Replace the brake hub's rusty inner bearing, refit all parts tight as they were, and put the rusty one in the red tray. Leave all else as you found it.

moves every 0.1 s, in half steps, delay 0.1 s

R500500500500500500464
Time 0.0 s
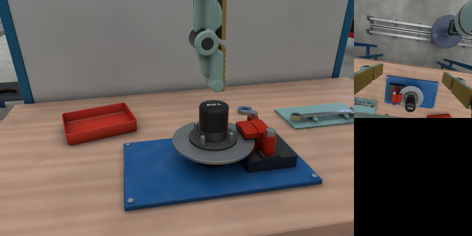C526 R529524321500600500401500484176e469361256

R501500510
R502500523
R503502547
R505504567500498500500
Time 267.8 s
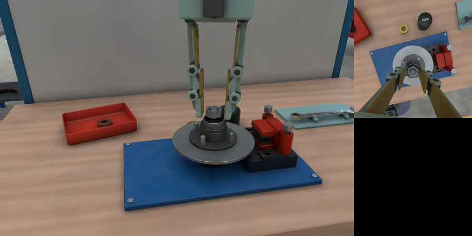C526 R515557381500600500598500482042e476390306

R500500500500420500500
R500500500500418500500
R500500500500418500500
R500500500500416500500
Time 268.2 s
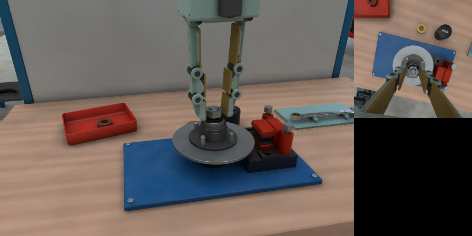C526 R515557381500600500591500541042e476390306

R500500500500418500500
R500500500500418500500
R500500500499418501500
R500500500499418501500
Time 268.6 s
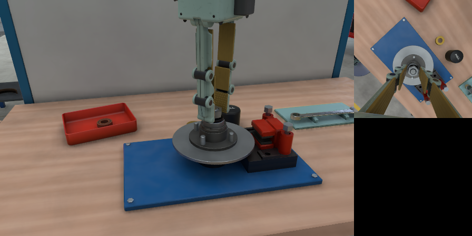C526 R515557381500600500550500586042e476390306

R500500500500418500500
R499500499500418500500
R500500500500418500500
R501500501500418500500
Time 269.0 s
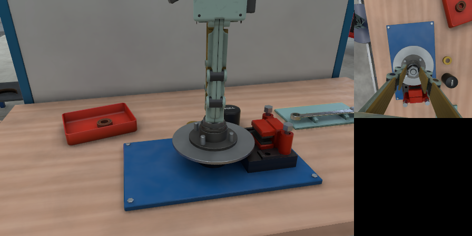C526 R515557381500600500491500600042e476390306

R500498500500418500500
R500500500500418500500
R500500500500418500500
R500500500500418500500
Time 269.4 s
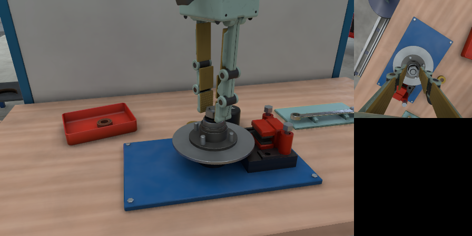C526 R515557381500600500435500576042e476390306

R500500500500418500500
R500500500500418500500
R500500500500418500500
R500500500500418500500
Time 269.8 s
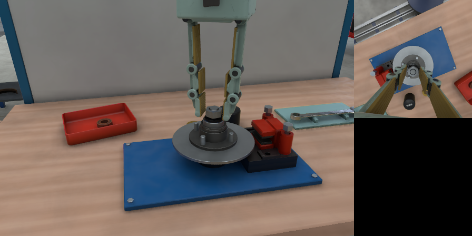C526 R515557381500600500403500523042e476390306

R500500500500418500500
R500500500500418500500
R500500500500420500500
R500500500500418500500
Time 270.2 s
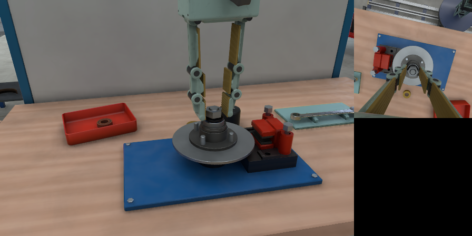C526 R515557381500600500407500463042e476390306

R500500500500418500500
R500500500500418500500
R500500500500418500500
R500500500500418500500
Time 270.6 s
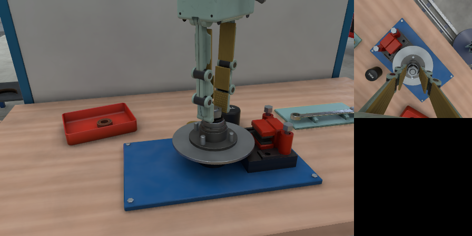C526 R515557381500600500446500416042e476390306

R500500500500418500500
R500500500500418500500
R500500500500418500500
R500500500500430500500
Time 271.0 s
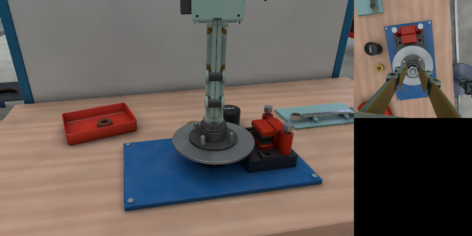C526 R515557381500600500505500400042e476390306

R500500500500462500500
hold
hold
hold
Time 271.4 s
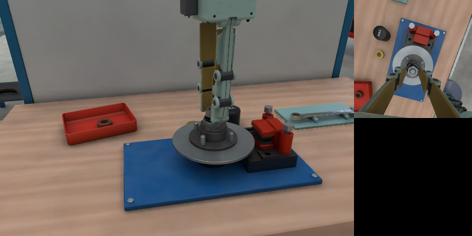C526 R515557381500600500529500404042e476390305

R500500500500500500460
R500500500500500500460
R500500500500500500460
R500500500500500500463
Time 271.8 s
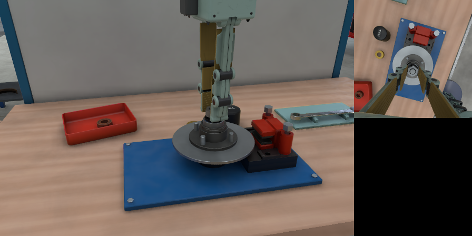C526 R515557381500600500529500404029e476390305

hold
hold
hold
hold
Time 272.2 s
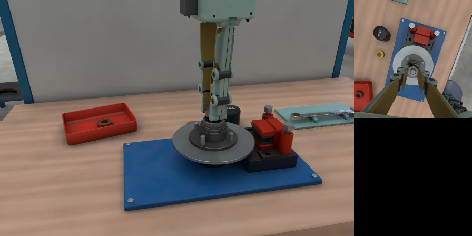C526 R515557381500600500529500404028e476390306

R500500500500514500500
R500500500500546500500
R500500500500572500500
R501500499500580500500
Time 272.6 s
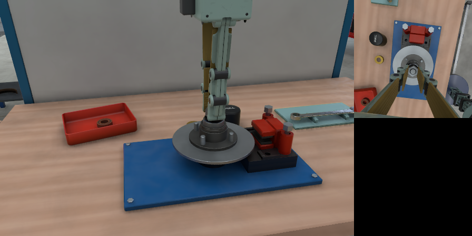C526 R515557381500600500499500400028e476390306

R501500499500582500500
R501500499500582500500
R501500499500582500500
R500500497500582500500
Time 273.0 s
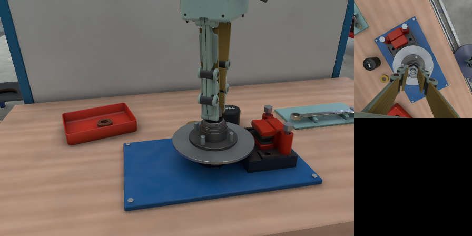C526 R515557381500600500442500419028e476390306

R500500497500582500500
R500500497500582500500
R500500497500582500500
R500500497500582500500
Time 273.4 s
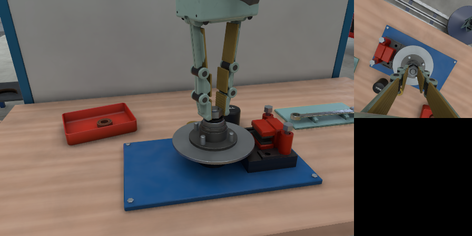C526 R515557381500600500405500468028e476390306

R500500497500582500500
R500500497500582500500
R500500497500584500500
R500500497500584500500
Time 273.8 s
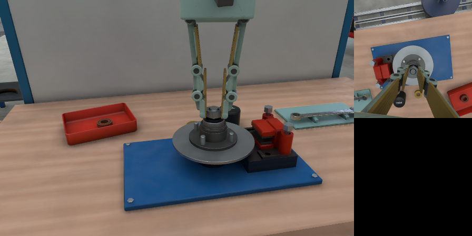C526 R515557381500600500404500529028e476390306

R500500497500582500500
R500500497500580500500
R499500499500582500500
R499500499500582500500
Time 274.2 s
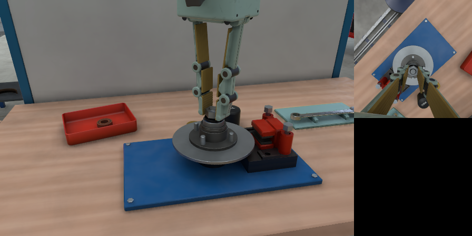C526 R515557381500600500439500579028e476390306

R499500499500582500500
R499500499500582500500
R499500499500582500500
R499500499500582500500
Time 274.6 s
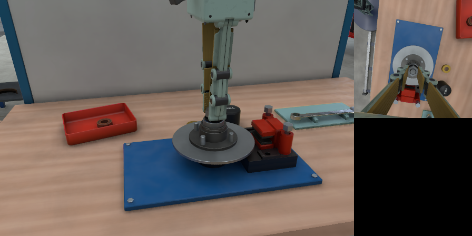C526 R515557381500600500496500600028e476390306

R499500499500582500500
R499500499500582500500
R499500499500584500500
R499500499500582500500
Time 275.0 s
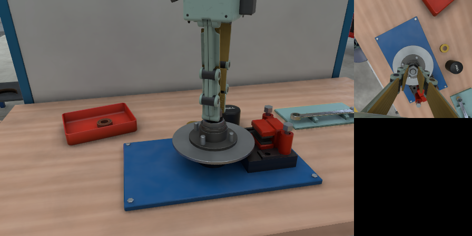C526 R515557381500600500555500583028e476390306

R499500499500582500500
R499500499500582500500
R499500499500582500500
R499500499500582500500
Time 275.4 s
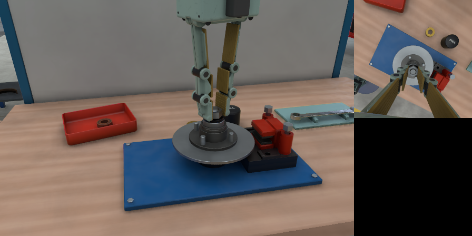C526 R515557381500600500593500536028e476390306

R500500500500582500500
R500500500500582500500
R500500500500564500500
R500500500500532500500
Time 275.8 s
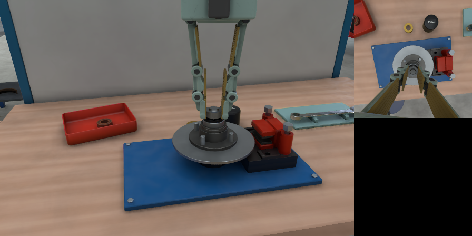C526 R515557381500600500598500480028e476390306

hold
hold
R500500500500500500514
hold
hold
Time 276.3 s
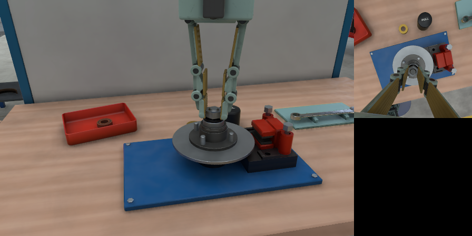C526 R515557381500600500597500476030e476390306

hold
R500500500500494500500
R500500500500464500500
R500500500500434500500
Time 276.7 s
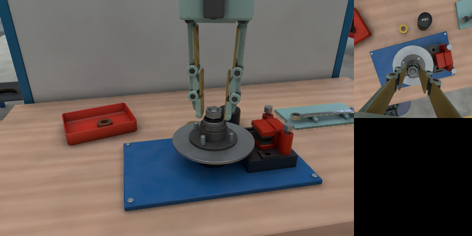C526 R515557381500600500598500481042e476390306

R500500500500420500500
R500500500500418500500
R500500500500418500500
R500500500500418500500
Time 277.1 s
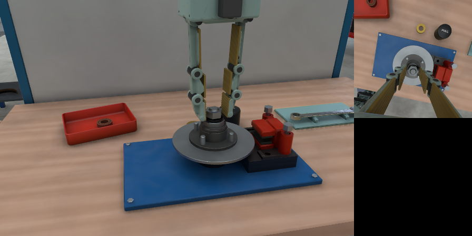C526 R515557381500600500592500539042e476390306

R500500500500418500500
R500500500500418500500
R500500500500418500500
R500500500500418500500
